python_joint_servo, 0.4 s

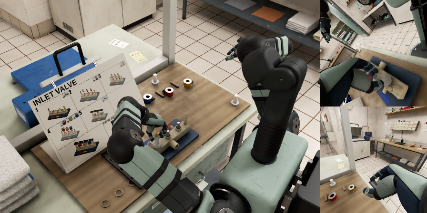R joints 156 -16 -85 136 -60 4 44, 383 -439 273, 67 22 -71, 33 -94 1, 14, tips 13 21 105, 13 58 106, 5 36 62, -8 34 55. L joints 124 11 52 88 16 -52 -99, 445 -37 113, -1 1 -100, 44 90 1, 24, tips 14 -22 104, 20 -58 105, 5 -59 105, -8 -35 51. Torso joints 703. Camera -71 648 1060, 43 -59 -68, -81 -59 0
right.servo_j([2.717, -0.278, -1.480, 2.377, -1.051, 0.075, 0.763])
right.gripper.move(0.014)
right.move_thumb(0.013, 0.021, 0.105)
right.move_index(0.013, 0.058, 0.106)
right.move_middle(0.005, 0.036, 0.062)
right.move_ring(-0.008, 0.034, 0.055)
left.servo_j([2.167, 0.195, 0.913, 1.537, 0.275, -0.906, -1.733])
left.gripper.move(0.024)
left.move_thumb(0.014, -0.022, 0.104)
left.move_index(0.020, -0.058, 0.105)
left.move_middle(0.005, -0.059, 0.105)
left.move_ring(-0.008, -0.035, 0.051)
torso.move(0.703)

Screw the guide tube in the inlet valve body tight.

right.servo_j([2.715, -0.277, -1.479, 2.376, -1.050, 0.077, 0.764])
right.move_middle(0.005, 0.037, 0.063)
left.servo_j([2.220, 0.352, 1.040, 1.901, 0.468, -0.242, -1.075])
left.gripper.move(0.033)
left.move_thumb(0.012, -0.016, 0.104)
left.move_index(0.020, -0.063, 0.105)
left.move_middle(0.005, -0.063, 0.105)
left.move_ring(-0.008, -0.034, 0.055)
